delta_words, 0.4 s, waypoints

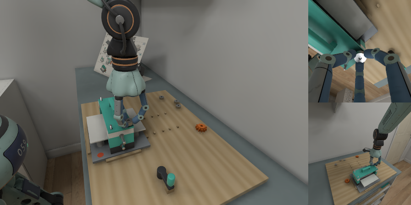R -65 265 371, -1 100 0, 65 0 -76, 18, tips 0 -16 147, 16 9 146, -14 8 147. Base. Camera 1237, 1 49 87, 100 -3 0

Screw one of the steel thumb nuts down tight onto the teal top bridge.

R right 2 cw 51 close 14t500515493i484491490m518489489 B500500500
